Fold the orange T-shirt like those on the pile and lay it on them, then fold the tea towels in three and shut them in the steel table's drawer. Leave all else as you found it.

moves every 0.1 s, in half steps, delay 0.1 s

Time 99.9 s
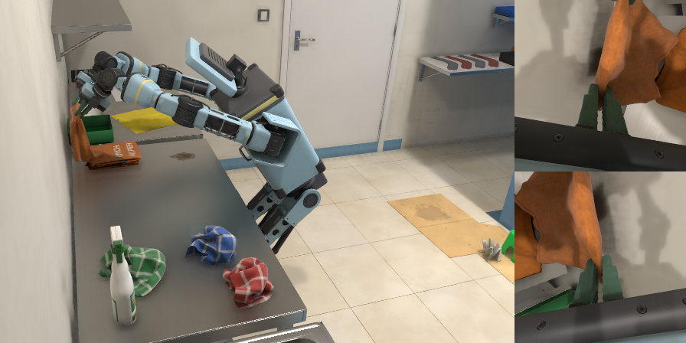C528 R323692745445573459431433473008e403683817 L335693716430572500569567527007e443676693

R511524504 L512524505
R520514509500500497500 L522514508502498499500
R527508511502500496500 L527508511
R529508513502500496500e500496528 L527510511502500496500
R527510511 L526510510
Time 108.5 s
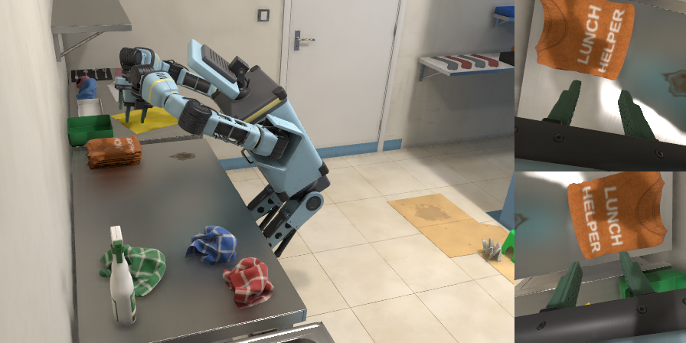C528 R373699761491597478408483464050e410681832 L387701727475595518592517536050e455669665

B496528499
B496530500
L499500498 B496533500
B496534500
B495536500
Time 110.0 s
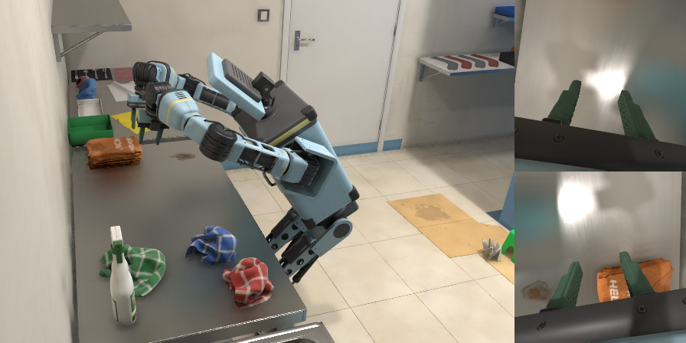C528 R398699709491597478408483464050e435681780 L411701675475595518592517536050e479669613

B496530500
B497528500
B497525500
B497522499
B497518499
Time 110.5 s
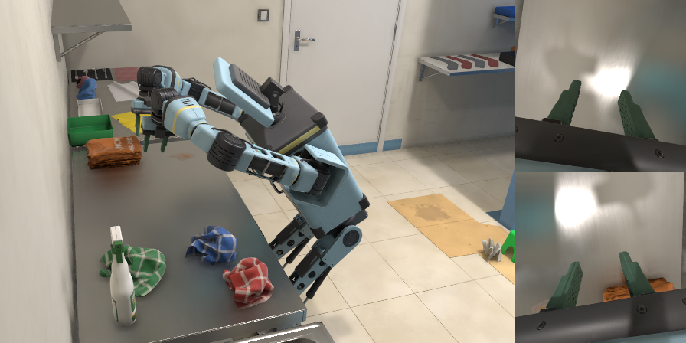C528 R404699695491597478408483464050e441681766 L417701661475595518592517536050e486669599

B498515500
B499512500
B499508500
B499504500
hold
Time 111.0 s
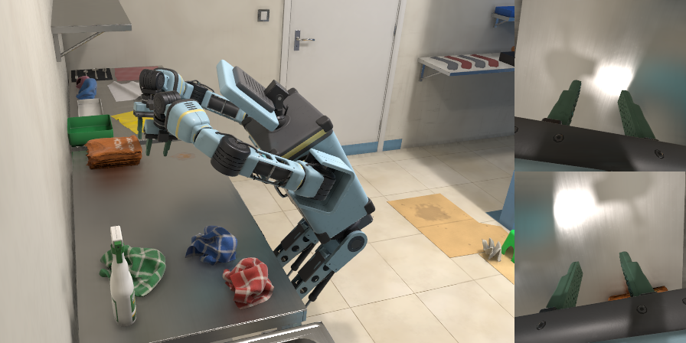C528 R407699689491597478408483465050e443681761 L420701655475595518592517536050e488669594

hold
hold
hold
hold
hold
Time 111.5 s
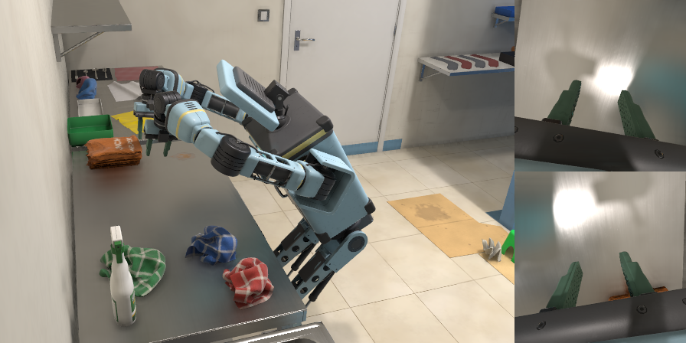C528 R407699689491597478408483465050e443681761 L420701655475595518592517536050e488669594

hold
R509502492500502500500 L511500485497508500500
R519504485499504498500 L523500471497518500500
R525504480500504497500 L531500462496522498500
R525502477500504497500 L533500458494524499500
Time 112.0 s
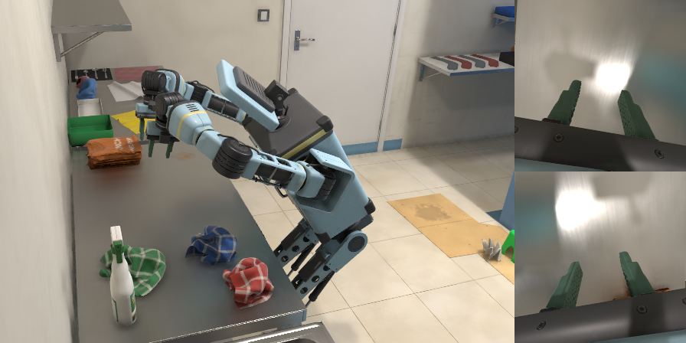C528 R410700686491597478407484467050e443681760 L424701650477596519595518525050e490670589

R528504477499504496500 L534500456494526499500
R529504476499506496500 L536498452493528498500
R531504475497506497500 L539498450493530498500
R532504473497506497500 L541500449493532498500
R534506472499506496500 L542500447493532498500
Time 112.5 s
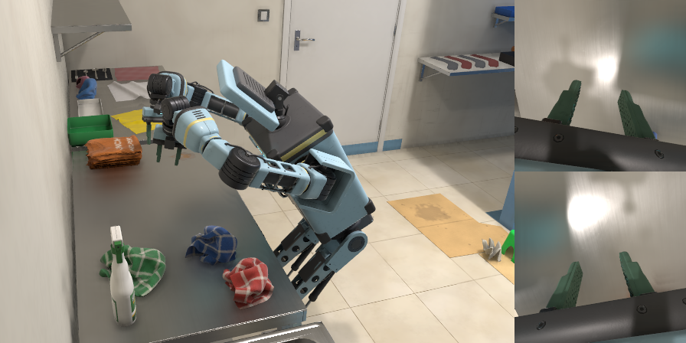C528 R419701680493597477405487472050e442681757 L435700637483597518598518497050e496672576

R533506471499506496500 L542500445493532498500
R534506469499506496500e500492484 L544500443492534499500
R537506470499506496500 L546498442492536499500e535502461
R538506471499508496500 L547498441490536498500
R537506470499508496500 L546498439492534496500
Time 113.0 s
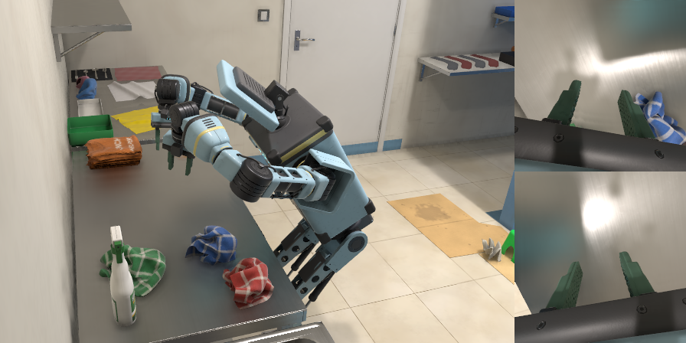C528 R429703671496597477403491479050e442680753 L448700620490598515591515462050e505675565

R536506468499506496500 L546500439492536496500
R536506468499506496500 L546500439492536499500
R537506470499506496500 L546498439492536499500e545502466
R537506470497506497500 L544498440492534496500e550492469
R537506470497508497500 L544498443492534496500e545496473
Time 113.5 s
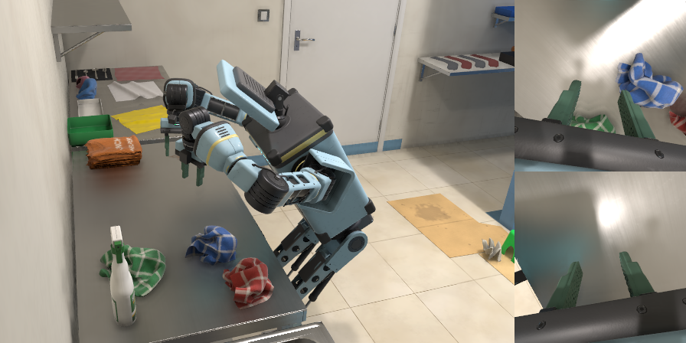C528 R438704663497597476401494484050e442679747 L459700605495599511575511435050e517676555

R534506472499508496500 L542500445493532498500e541508474
R532504473499506496500 L542500445492532499500e541512474
R532504473499506496500 L541500446492532499500e543504477
R532504473499506496500 L538498448493530498500e544496482
R531506475499504496500 L535498451493528498500e541498484
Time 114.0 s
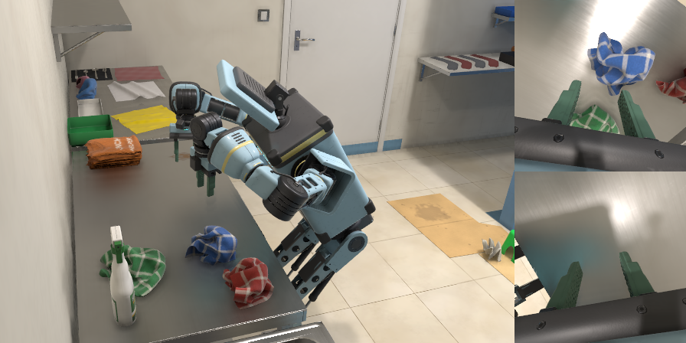C528 R447706655500597475400497491050e442678740 L471699590498600505552505415050e529678549

R528506477499504498500 L534500454493526498500
R525504480499506498500 L533500458494524499500
R523504481 L528498462494524499500
R522504482500504497500 L525498467496520498500e529502492
R511502488 L515500480496512498500e520494496
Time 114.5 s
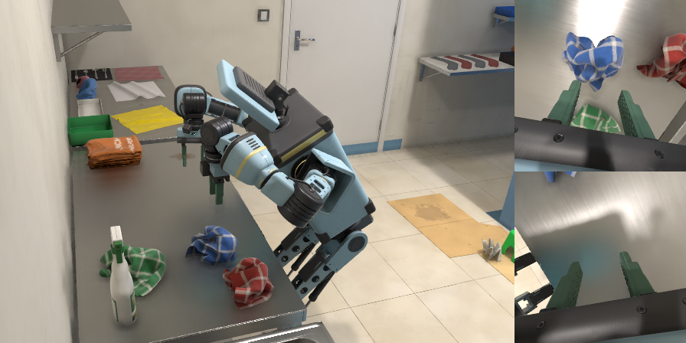C528 R454707649501597475400499495050e443677735 L479699579500600501532501405050e538680545

R503500497499500498500
L500500500500500500500
hold
L498500501500498500495
R498498507 L497504503498490501500
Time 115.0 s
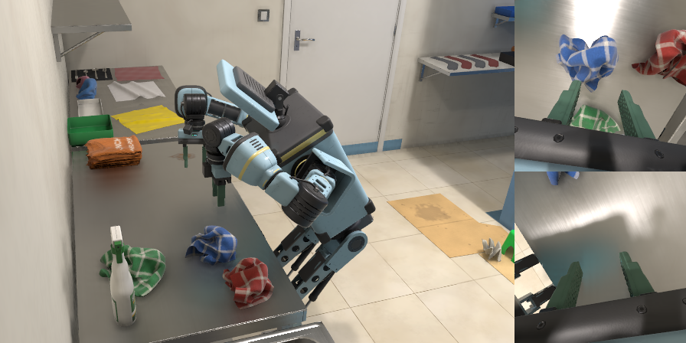C528 R454707649501597474400500495050e443677735 L480699578500600500530500405045e539679545

R493498516 L494508505497482500500
R492498522 L491512508497478500500
R493498524 L489514509496476501500
R493496524 L489514509496474501500
R492496525e502494527 L490514510496474501500
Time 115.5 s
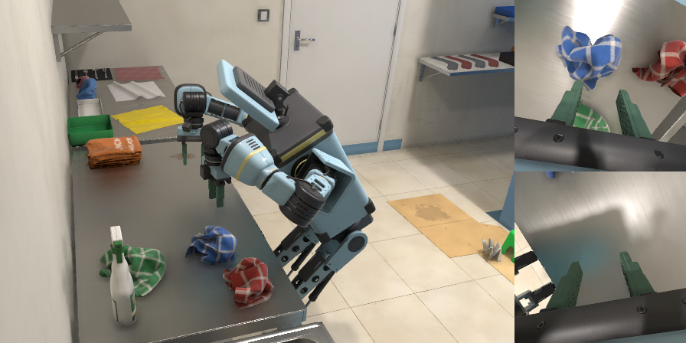C528 R453706655501597474400500495050e442678740 L477703580500600497549497413045e537679545

R490496526e502496527 L490514510496472501500
R490496529 L489514509496470501500
R490496529 L488514510496470501500
R488496530 L489516512493468501500
R490496532 L489518512493468501500e488490507
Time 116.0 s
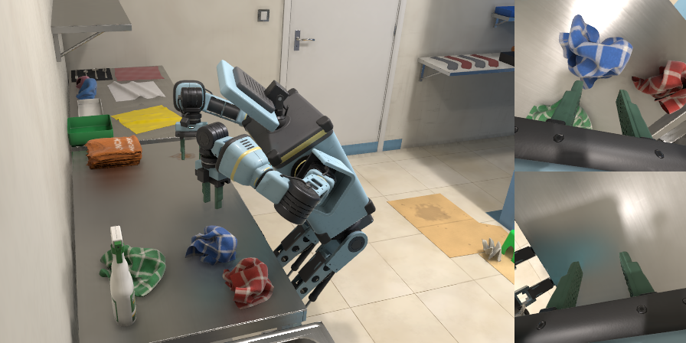C528 R450705662501597474400500495050e442678748 L474707583501600491572493431045e533678547

R490496532 L489518512496466501500
R488496533 L489518512496466501500
R488496533 L487518513494466502500
R489496534 L487518513494464502500
R489496534 L487518513493462501500
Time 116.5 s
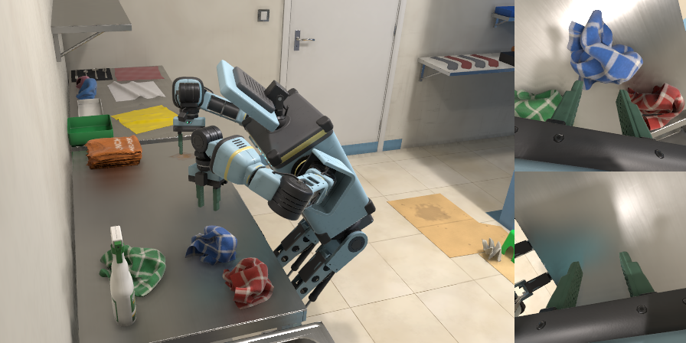C528 R447704671501597474400500495050e443680756 L471712586504599487590491458045e529677549

R489496534 L486520511493464501500
R488496536 L487520513496464501500e480494511
R488496536 L487520513496462501500e482490512
R488496536 L487518513494462502500
R488496536 L487520513493462501500
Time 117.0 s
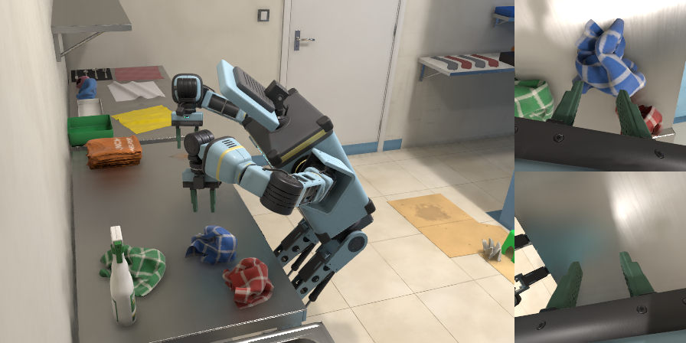C528 R444703681501597474400500495050e444682765 L468717590509598483599490493045e523675552

R488494536e510500531 L489520515493464501500
R488496533e511496530 L489518515494464502500
R489496534e510504531 L487518516494464502500
R489496534e509506526 L487518513496464501500
R487496534 L487518513496464501500
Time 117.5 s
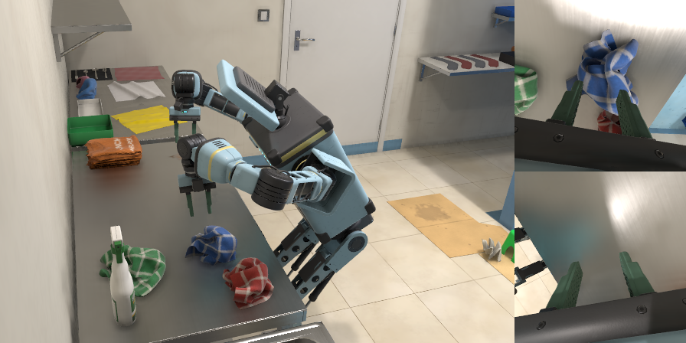C528 R441702691501597474400500495050e447683773 L464722594514597481596492528045e517674556

R488494533 L487518513493466501500
R490494532 L489518515493466501500
R490496532 L490518513496466501500
R490498532 L490516513496468501500
R490496529 L489516512496470501500
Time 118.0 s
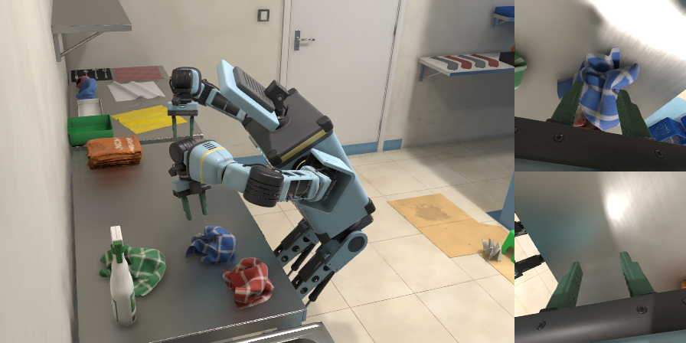C528 R438701699501597474400500495050e449684779 L461727597520596481581494558045e511675560

R490496529 L489516512494470502500
R492496528 L490516510494470502500e486494514
R493498526 L492514512496472501500
R492498525 L493512511496474501500
R492498522 L492512509497476500500
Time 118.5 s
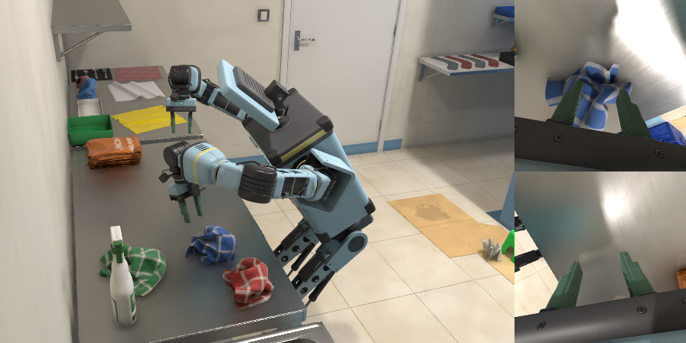C528 R436700708501597474400500495050e452686785 L459731601524595483561499579045e507675563

R492498522 L492512509497478500500
R494498518 L494512508496482501500
R496498511 L497506505498488501500
L498502501500496500500
hold
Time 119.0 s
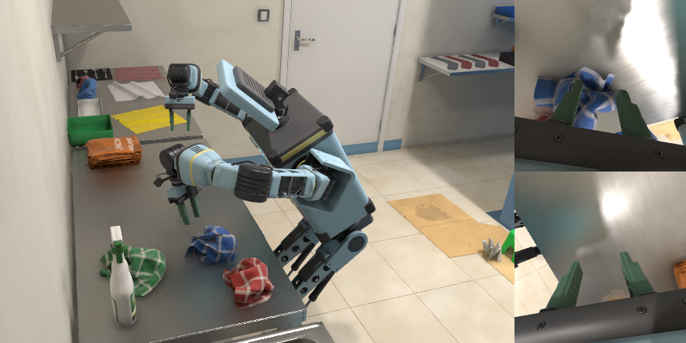C528 R435699711501597474400500495050e453687787 L457733602526595484551500586045e505676565

L500500500
L500500500500502500495
L504512502500508500500
L508524504500512500500
L508530504500514500500
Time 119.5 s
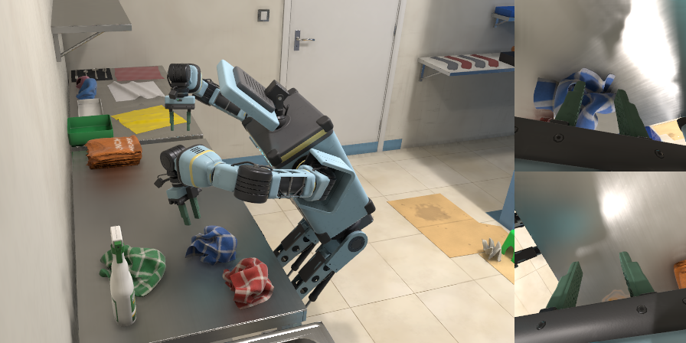C528 R435699711501597474400500495050e453686787 L458736602526595483556500583040e505677565

L508530504500516500500
L508530504500516500500
L510530502500516500500
L512526498
L512524493
